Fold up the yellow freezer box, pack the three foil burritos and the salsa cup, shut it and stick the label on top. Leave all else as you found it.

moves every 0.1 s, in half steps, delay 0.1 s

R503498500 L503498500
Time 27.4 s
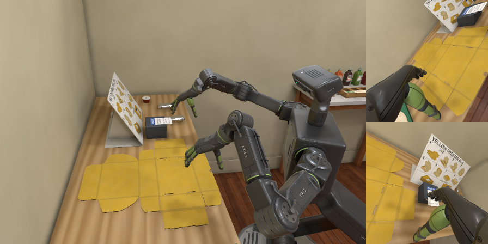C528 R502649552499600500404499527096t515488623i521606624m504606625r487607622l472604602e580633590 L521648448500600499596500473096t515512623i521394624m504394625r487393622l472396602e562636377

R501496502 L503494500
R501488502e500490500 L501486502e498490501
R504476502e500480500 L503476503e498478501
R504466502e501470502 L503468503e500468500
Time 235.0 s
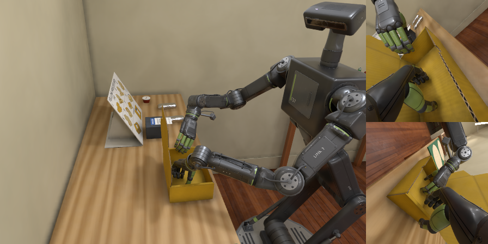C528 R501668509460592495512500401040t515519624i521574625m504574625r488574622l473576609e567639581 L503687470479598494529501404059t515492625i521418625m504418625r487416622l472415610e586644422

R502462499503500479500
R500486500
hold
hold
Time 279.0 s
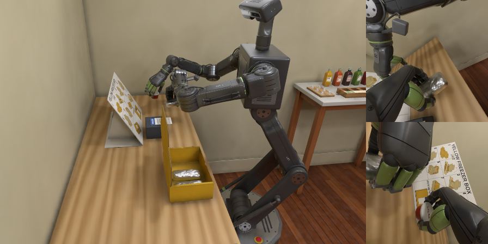C528 R460656622472594519444500417047t515514624i521574626m504578625r487571622l473590609e551633659 L493659600500600500534500406043t515482624i521424625m504423626r488423622l473427609e514612497

B468559528
B469557527
B470555525
B471552523
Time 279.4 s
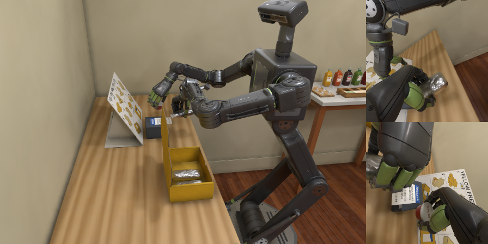C528 R470655584470594517451500413047t515514624i521574626m504578625r487571622l473590609e557633629 L504659564500600500542500409043t515482624i521424625m504423626r488423622l473427609e534612465

B474547522
B478542519
L500498500 B482535516
Rt499506499m500498500 B486527512
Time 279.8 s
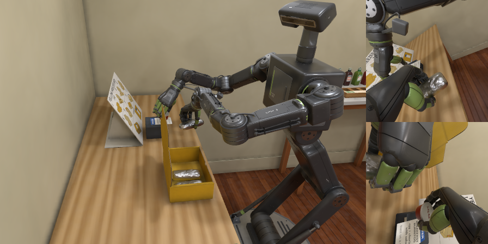C528 R480655556469594515457500410047t515514624i521574626m504578625r487571622l473590609e563633608 L515659538500600500547500412043t515482624i521424625m504423626r488423622l473427609e549612442

B490519509
B494511505
hold
hold
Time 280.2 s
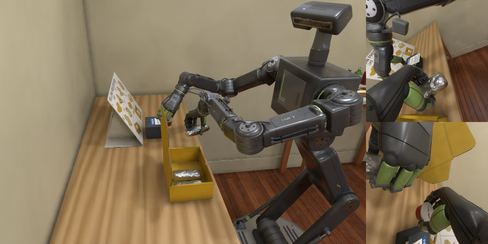C528 R483655546469594514459500409047t515515624i521574626m504578625r487571622l473590609e564633601 L519659529500600500550500413043t515482624i521424625m504423626r488423622l473427609e554612436

hold
hold
hold
hold
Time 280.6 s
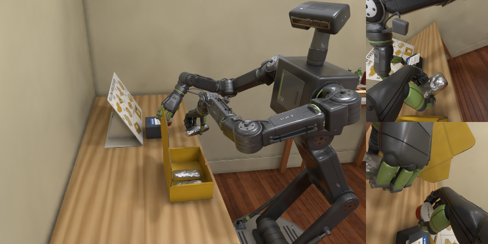C528 R483656547469594514459500409047t515515624i521574626m504578626r487571622l473590609e564633602 L518659530500600500549500413043t515482624i521424625m504423626r488423622l473427609e554612436

hold
hold
hold
L502496459500486500500
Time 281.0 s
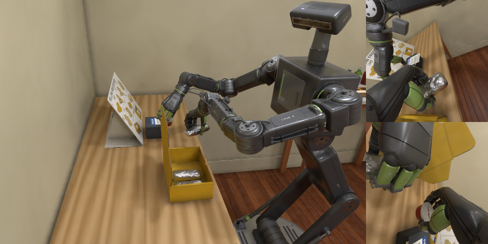C528 R483656546469594514459500409047t515515624i521574626m504578626r487571622l473590609e565633602 L519659529500600500550500413043t515482624i521424625m504423626r488423622l473427609e554612436

R508496494 L504496418500470500500
R530490480500508500500 L504496402500464500500
R551486464500518500500 L506496405500466500500t501494499i500503500m500503499
R552488456500520500500 L506496408500466500500
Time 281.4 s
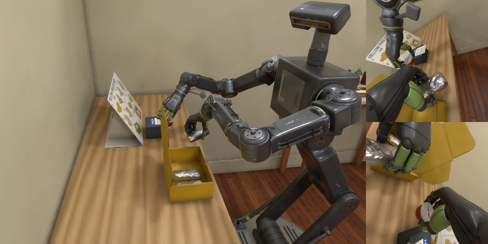C528 R485655545469594514457500410047t515515624i521574626m504578626r487571622l473590609e565634602 L519659515500600500565500424043t515482624i521424625m504423626r488423622l473427609e558613424

R544494447500520500500t501505500 L505498410500464500500e529498436
R531500437500520500500 L502498409499466498500
R520504431502520499500 L500496408499466498500
R516506426502520499500 L502498407500466500500
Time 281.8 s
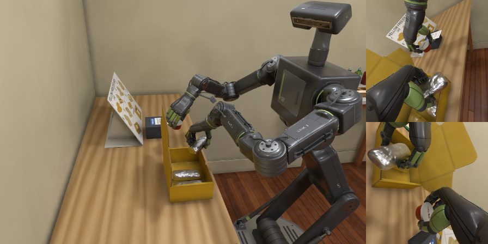C528 R495654534472594519443499418047t515515624i521574626m504578626r487571622l473590609e565638597 L520658495499600500583500443043t516482624i521423625m504424625r488423622l473427609e565613409

R513506423500520500500 L504498405500466500500
R513506423501520502500 L505496407499464498500
R513506426501520502500 L503496408499464498500e540490451
R513508429500520500500 L505496410500466500500e542490454
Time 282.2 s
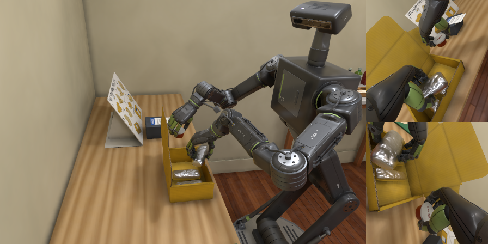C528 R498656515476594524429500429047t515515624i521574626m504578626r487571622l473590609e559644578 L520658472500600500596500471043t516482624i521423625m504424625r488423622l473427609e576613393

R513508429500520500500 L503496411500466500500e543492458
R513506426500520500500 L502498409499466498500e543490461
R511506433500518500500 L502496409499466498500e543488464
R508504459 L503496411500466500500e542486467
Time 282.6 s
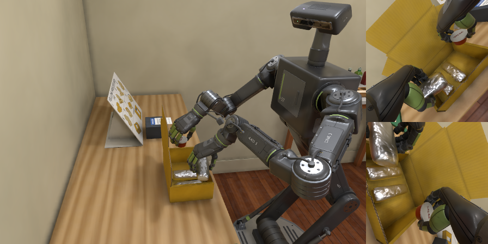C528 R500658501480594527420500440047t515515624i521574626m504578626r487571622l473590609e557646565 L520658454500600500600500494043t516482624i521423625m504424625r488423622l473427609e584611386

L504496418500468500500
R503498503498500501500 L504496452497480500500
hold
L500498503
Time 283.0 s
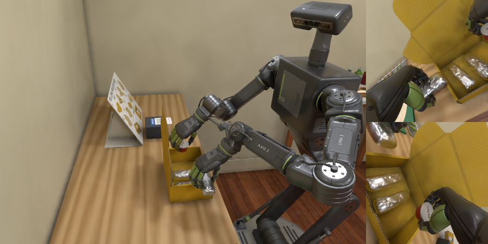C528 R501659496481594528418500443047t515515624i521574626m504578626r487571622l473590609e557646560 L521658437500600500599500517043t516482624i521423625m504424625r488423622l473427609e592609380

L500498503
hold
hold
R503498503 L501496504t499494499
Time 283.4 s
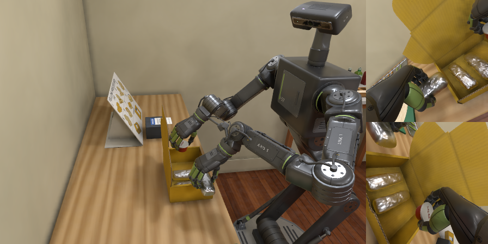C528 R501659496481594528418500443047t515515624i521574626m504578626r487571622l473590609e557646560 L521658437500600500599500517043t516482624i521423625m504424625r488423622l473427609e592609380

R502500506
hold
L501498504
hold
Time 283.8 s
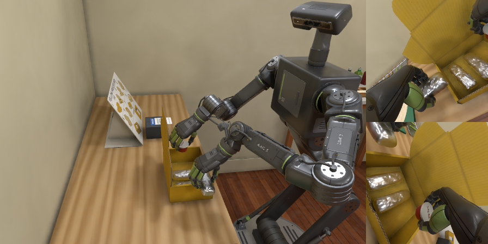C528 R501659496481594528418500443047t515515624i521574626m504578626r487571622l473590609e557646560 L521658437500600500599500516043t515482624i521424625m504424625r488423622l473427609e592609380

hold
R501532504
R502566509
R503574510
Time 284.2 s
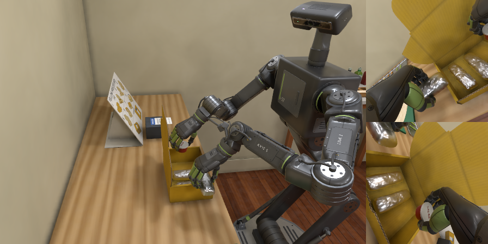C528 R501664496481594528418500443047t515515624i521574626m504578626r487571622l473590609e560649562 L521658437500600500599500516043t515482624i521424625m504424625r488423622l473427609e592609380

R502568506
R503558503
R503550503
R501538502t499506500
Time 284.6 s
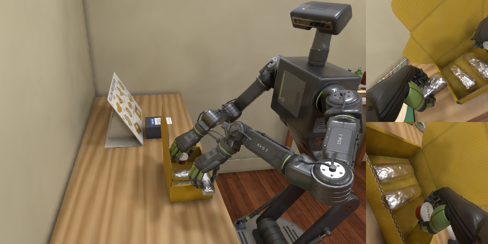C528 R501679497481594528418500443047t515515624i521574626m504578626r487571622l473590609e565653564 L521658438500600500599500516043t515482624i521424625m504424625r488423622l473427609e592609380

R501530502
R501516502
hold
hold
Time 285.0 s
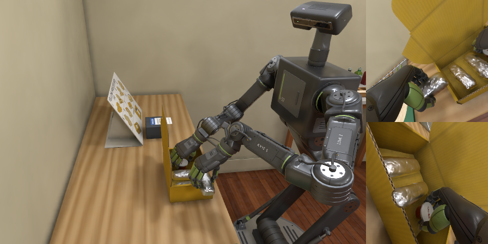C528 R501685497480594528418500443047t515515625i521574626m504578626r487571622l473590609e566654564 L521658438500600500599500516043t515482624i521424625m504424625r488423622l473427609e592609380

Rt500504500i500498500
Rt500501500i500499500m500499500
Rt500499500i500501500m500501500r500501500l500501500
Rt500497500i500503500m500504500r500504500l500503499
Rt500495500i500505500m500506500r500506500l500505498
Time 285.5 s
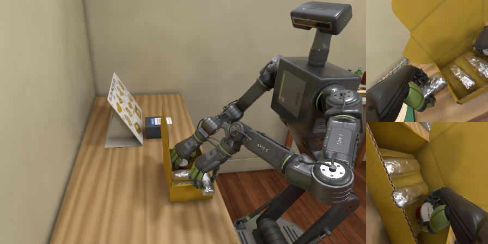C528 R501685497480594528418500443049t515513625i521575626m504579626r487572622l473590609e566654564 L521658438500600500599500516043t515482624i521424625m504424625r488423622l473427609e592609380

Rt500490500i500514500m500509500r500514500l500508497
Rt500493500i500512500r500514500l500504498
Rl500499500
Rl500495502
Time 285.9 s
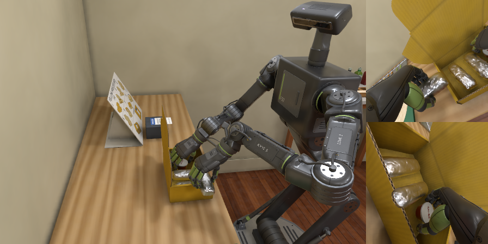C528 R501685497480594528418500443069t514505625i521588626m504588626r487587622l473596606e566654564 L521658438500600500599500516043t515482624i521424625m504424625r488423622l473427609e592609380

Rt501500500i500500499
Rl500496502
Rl500498501
R503494503l500499500
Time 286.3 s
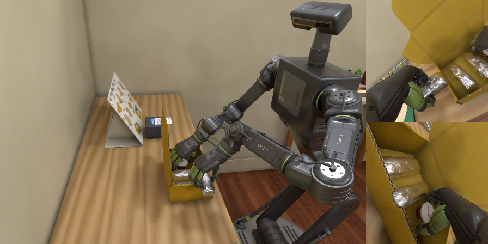C528 R501685497480594528418500443069t515504625i521589625m504588626r487589622l473591609e566654564 L521658438500600500599500516043t515482624i521424625m504424625r488423622l473427609e592609380

R503472503
R501446502
R501430502
R504428505499502498500 L501496507
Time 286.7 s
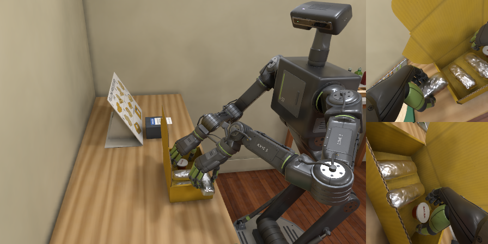C528 R501677497480594528418500443069t515504625i521589625m504588626r487589622l473587610e563652563 L521658438500600500599500516043t515482624i521424625m504424625r488423622l473427609e592609380

R509434516493504498500 L489498533
R513442528487504500500 L474500562
R521460543482506500500 L470502576500500500500
R527474553476510499500 L470502576
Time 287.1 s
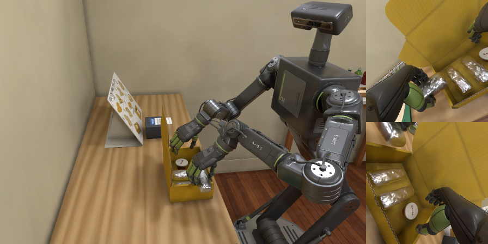C528 R503664501481596522416496445069t515504625i521589625m504588626r487589622l473587610e563651568 L517659446500600500599500516043t515482624i521424625m504424625r488423622l473427609e582612388

R532484557472510498500e540514563 L470502573e443510556
R534488558472510498500e550512568 L471500571e447506558
R535490560472512498500e558510566 L472504569e453508559
R532490557473510499500 L473510565
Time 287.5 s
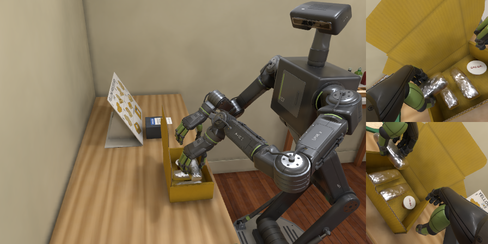C528 R510661513484599502412486454069t515504625i521589625m504588626r487589622l473587610e575654583 L510660462500600500599500516043t515482624i521424625m504424625r488423622l473427609e571614401

R518494534483506499500 L479522552
R506496510 L487534537
R502498499 L493546519
L498552504
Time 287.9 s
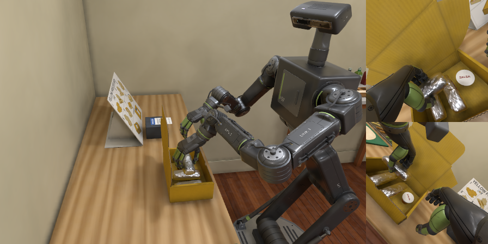C528 R513660519484598492410483459069t515504625i521589625m504588626r487589622l473587610e580654588 L505666473500600500599500516043t515482624i521424625m504424625r488423622l473427609e567619409

L503548500
L503540500
L503530500e503510503
L503524500e501504502
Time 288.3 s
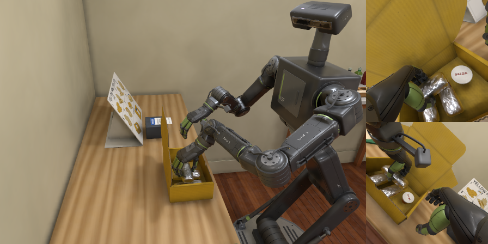C528 R513660519484599493410483459069t515504625i521589625m504588626r487589622l473587610e579654588 L505677473500600500599500517043t515482624i521424625m504424625r488423622l473427609e568623411

L502510499
hold
hold
hold
hold
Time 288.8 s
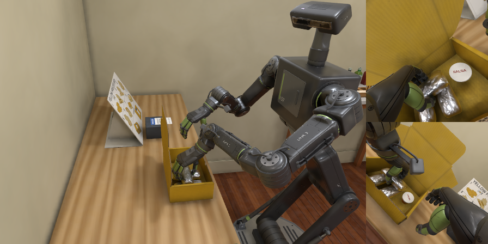C528 R513660519484599493410483459069t515504625i521589625m504588626r487589622l473587610e579654588 L505679473500600500599500517043t515482624i521424625m504424625r488423622l473427609e568624411

R502498499 L500498497
hold
R502498499 Lt501494500
L502496499
hold
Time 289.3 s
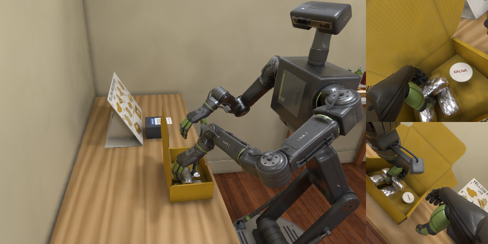C528 R513660519484599493410483459069t515504625i521589625m504588626r487589622l473587610e579654587 L504679473500600500599500517043t516482624i521424625m504424625r488423622l473427609e568624411

hold
Rt500510500i500486501m500488500r500488500l499492499 L503498500t500497500i500502500m500501500
Lt499500500i500501500m500501500
Rt500510500i500488500m500488500r500488500l499492499 Lt500502500i500498500m500498500r500498500l500498500
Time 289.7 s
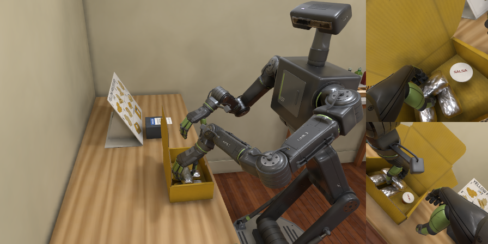C528 R513660519484599493410483459065t515506625i521586625m504586626r487586622l473586610e579654587 L504679473500600500599500517044t516482625i521423625m504424625r488423622l473427609e568624411

Rt500509500i500494500r500495500 Lt500504500i500496500m500496500r500495500l500495500
Rt500509500i500496500m500494500r500495500l500495500 L502498499t500510500i500490500m500490500r500490500l500486500
Rt500502499i500496499m500498499r500496500 Li500492500m500492500r500493500l500489500
Rt500503500i500498500m500498500 Lt499506500r500496500
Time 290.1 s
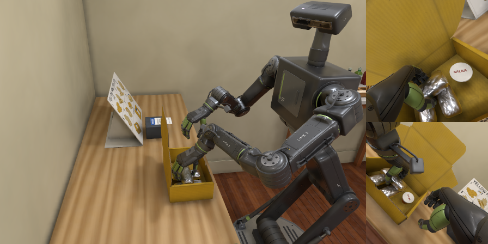C528 R513660519484599493410483459037t515520625i521572626m504572626r487573622l472576609e579654587 L504679473500600500599500517058t516489625i521416626m504417625r488416622l473417610e568624411

Rt500503499i500497499m500498499 Li500499500l500497500
Rt500503500i500501500m500499500 Lt499500500
Ri500501500 Ll500498500
L502480499
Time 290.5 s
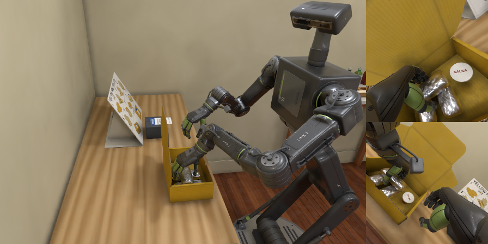C528 R513660519484599493410483459032t516523624i521570625m504571625r487571622l472574609e579654587 L504679473500600500599500517064t515493625i521414626m504414625r488414622l473412609e568624411

L503450497
L504432492504498502500
L506434479511496501500
L507444462517494501500
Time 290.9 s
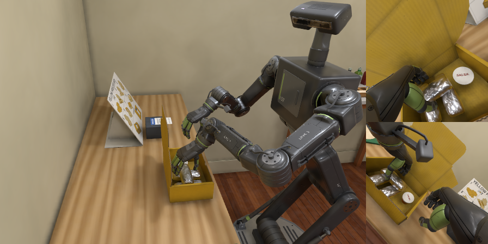C528 R513660519484599493410483459033t516523624i521571625m504571625r487571622l472574609e579654587 L505671472499600501599500517064t515493625i521414626m504414625r488414622l473412609e568620408

L510456444525492502500e542486435
L512468434532488504500e559492427
L513474426535486504500e570492425
R509500479 L514478427535488504500
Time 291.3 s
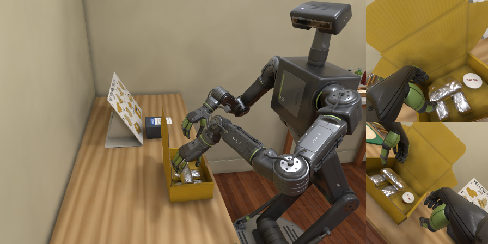C528 R513660519485599493410483459033t516523624i521571625m504571625r487571622l472574609e579655587 L507660460496597523597499525064t515493625i521414626m504414625r488414622l473412609e581617391

R518504448 L513478429534488506500
R526508426 L513478429535486504500
R528508419 L513480429535488504500
R529508417 L513480429535488504500
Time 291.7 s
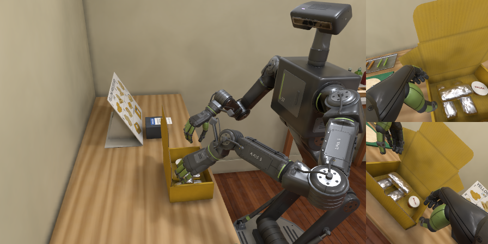C528 R517662506484599493410483459033t516523624i521571625m504571625r487571622l472574609e578658575 L509655445489588547594494533064t515493625i521414626m504414625r488414622l473412609e599615379

R529506420 L513480429535486504500
R529508420e494508437 L506482432534486506500
R528508421e479496450 L494488440534488506500
R522506442e479492466 L477498446535488504500
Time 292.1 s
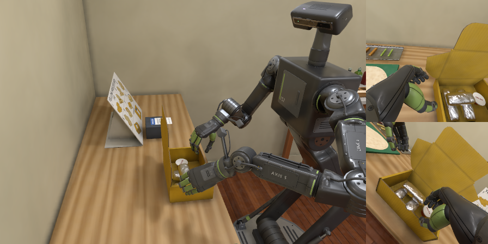C528 R523664488484599493410483459033t516523624i521571625m504571625r487571622l472574609e575660562 L510651430480572567591488540064t515493625i521414626m504414625r488414622l473412609e612611373

R511502475 L460504453535486504500
R503498497 L451508458532486504500
L447512459534486506500
L460510468527488504500
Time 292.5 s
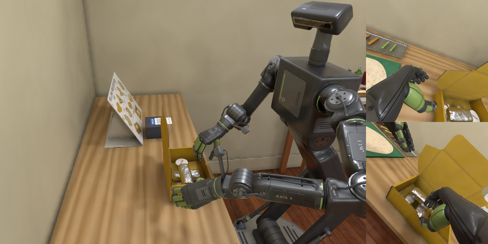C528 R525664482484599493410483459033t516523624i521571625m504571625r487571622l472574609e574659560 L501652420471551581588480544064t515493625i521414626m504414625r488414622l473412609e609615375

hold
L500498500503498500500
hold
hold
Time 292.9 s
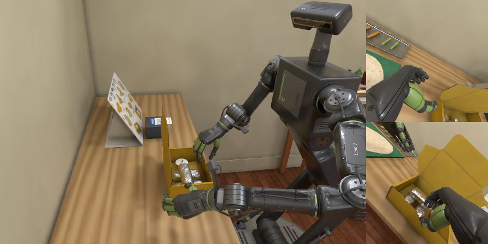C528 R525664482484599493410483459033t516523624i521571625m504571625r487571622l472574609e574659560 L497653416467543584586477546064t515493625i521414626m504414625r488414622l473412609e609617376

L501496504
hold
R498498504
hold
